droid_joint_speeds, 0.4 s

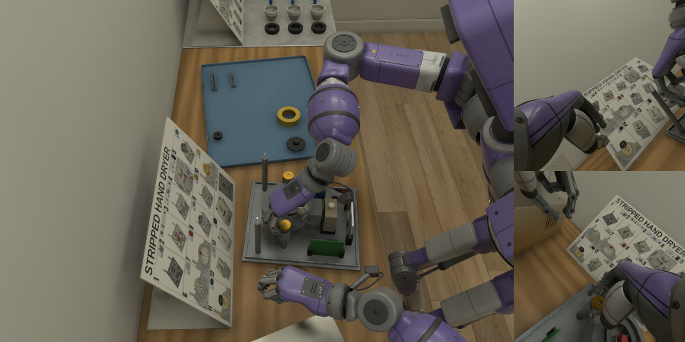R joints 119 27 -99 113 50 -73 80, 507 13 111, 0 -1 -100, 97 26 -1, 28, tips 16 28 123, 23 71 125, 6 70 124, -10 40 65. L joints 57 70 -37 127 22 -36 52, 546 203 172, 54 -20 -82, -77 28 -58, 12, tips 15 -33 124, 23 -60 125, 6 -60 125, -10 -40 66. Torso joints 393. Base. Camera 570 589 1027, 0 -63 -78, -100 1 -1

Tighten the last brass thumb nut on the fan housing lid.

[0.00, 0.00, 0.00, 0.00, 0.00, 0.00, 0.00, 0.78, 0.000, -0.001, 0.001, 0.000, -0.001, 0.001, 0.000, 0.001, 0.002, 0.000, 0.000, 0.001, 0.00, 0.00, 0.00, 0.00, 0.00, 0.00, 0.00, 0.88, 0.000, 0.000, 0.000, 0.000, 0.000, 0.000, 0.000, 0.000, 0.000, 0.000, 0.000, 0.000, 0.000, 0.000, 0.000, 0.000]
